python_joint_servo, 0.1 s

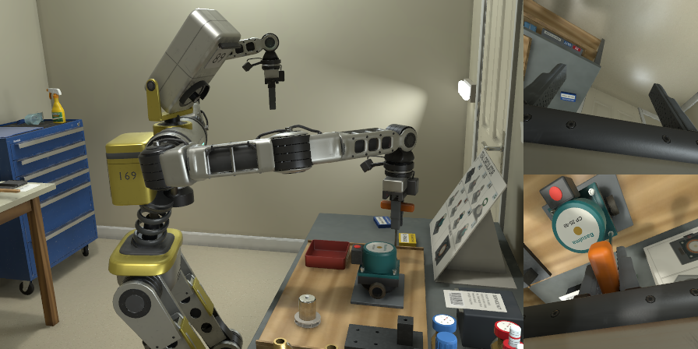R joints 98 17 -102 49 -78 89 -122, 595 -165 177, -1 0 -100, 46 89 0, 17. L joints 12 132 -1 93 132 -99 2, 311 448 404, 0 0 -100, 0 100 0, 110. Torso joints 401. Base. Camera 288 -1325 615, -1 97 -25, 100 0 -4
right.servo_j([1.710, 0.305, -1.774, 0.849, -1.362, 1.545, -2.133])
right.gripper.move(0.017)
left.servo_j([0.207, 2.306, -0.012, 1.628, 2.312, -1.730, 0.037])
left.gripper.move(0.110)
torso.move(0.401)
base.move(0.000, 0.000, 0.000)

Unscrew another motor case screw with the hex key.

right.servo_j([1.719, 0.312, -1.788, 0.867, -1.356, 1.535, -1.664])
right.gripper.move(0.000)
